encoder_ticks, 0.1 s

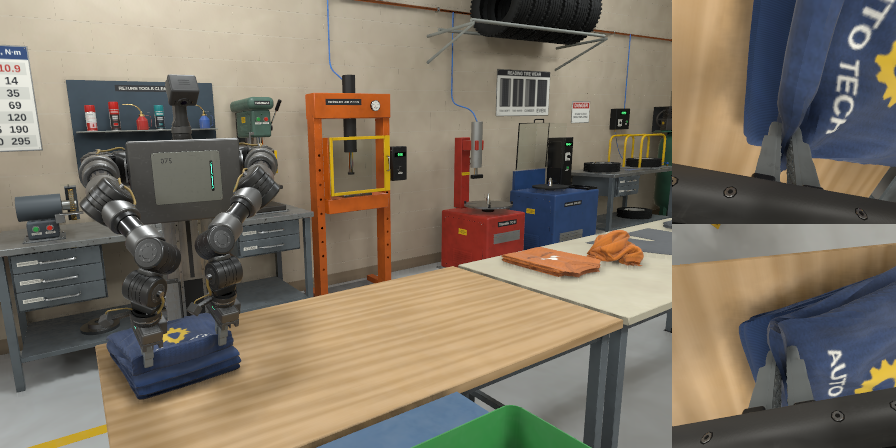R joints 84 -2 -135 42 -68 37 35, 578 -174 93, -28 -7 -96, -93 -21 29, 8. L joints 84 -12 -131 49 -57 37 -100, 536 11 93, -28 -6 -96, -93 -21 29, 8. Torso joints 851. Base. Camera 1744 -141 621, -91 37 -19, 39 92 -3
2999,2026,517,2525,1276,2466,2445,8,3008,1914,555,2602,1395,2471,914,8,851,0,0,2048

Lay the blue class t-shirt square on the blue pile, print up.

3002,2038,532,2542,1280,2450,2449,19,3009,1917,560,2611,1396,2459,919,23,851,0,0,2048
